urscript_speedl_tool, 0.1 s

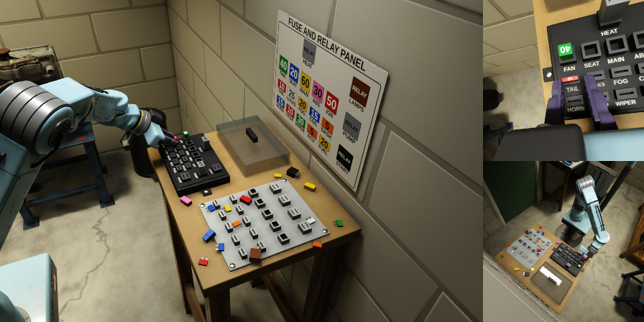R -208 610 866, 67 68 30, 41 0 -91, 24. Base. Camera 1509, 0 63 78, 100 0 0

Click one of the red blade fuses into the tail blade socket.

speedl(in_tool([0.000, 0.000, 0.000, 0.00, 0.00, 0.00]), a=5)
rq_move(140)
set_base([0.000, 0.000, 0.00])
